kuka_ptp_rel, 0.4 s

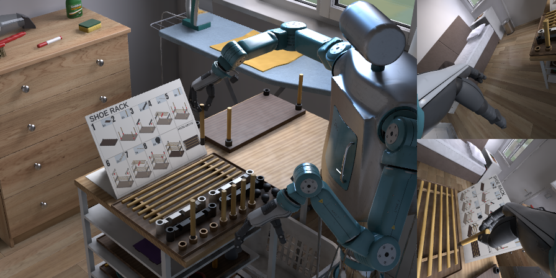R joints 63 78 -59 115 56 -67 51, 478 -399 252, 1 0 -100, 98 -18 1, 7, tips 15 36 124, 24 56 125, 7 60 126. L joints 22 28 3 128 29 -106 15, 444 311 234, 0 0 -100, -100 0 0, 96, tips 15 12 123, 21 -106 124, 4 -106 125. Torso joints 389. Base. Camera 811 1601 1362, -15 -84 -52, -98 17 0

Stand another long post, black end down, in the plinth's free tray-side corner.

R: PTP_REL {A1 -4.33, A2 13.45, A3 0.01, A4 -8.13, A5 12.82, A6 13.70, A7 -15.41}
R: GRIP(0.0)
L: PTP_REL {A1 0.03, A2 -0.01, A3 -0.03, A4 -0.06, A5 -0.02, A6 0.02, A7 -0.01}
